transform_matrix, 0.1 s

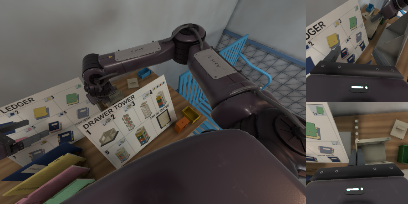R 551 33 170, 52 11 -85, 21 -98 0, 2. L 460 282 247, 51 -60 -61, -77 -64 0, 96. Base. Camera 117 -31 650, 49 -27 -83, -47 -88 0
right matrix: 0.829 0.211 0.518 0.551 0.178 -0.977 0.115 0.033 0.530 -0.003 -0.848 0.170; gripper: 0.002
left matrix: 0.391 -0.767 0.509 0.460 -0.473 -0.642 -0.604 0.282 0.790 -0.004 -0.614 0.247; gripper: 0.096
base: 0.000 0.000 0.000

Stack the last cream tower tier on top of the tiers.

right matrix: 0.832 0.211 0.513 0.551 0.177 -0.977 0.116 0.032 0.525 -0.006 -0.851 0.169; gripper: 0.022
left matrix: 0.391 -0.767 0.509 0.461 -0.473 -0.642 -0.603 0.282 0.789 -0.005 -0.614 0.247
